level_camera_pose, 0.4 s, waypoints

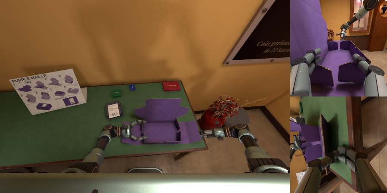R 395 795 263, -75 64 16, 65 76 1, 0, tips 0 -6 145, 12 6 147, -12 6 146. L -7 729 266, 100 3 6, 5 9 -99, 82, tips 0 46 149, 12 -52 149, -12 -53 149. Base. Head 0 53. Camera 817, 0 80 60, 100 0 0
R599699316425564516565576501000t500500500i500500500m500500500 L498682316600503506505509401082t500500500i500500500m500500500 B500500500 E500500

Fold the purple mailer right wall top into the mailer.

R588699315427566517567574501000t500523486i500480489m500482491 L498684315600503506506508401113t500522495i500490497m500489497
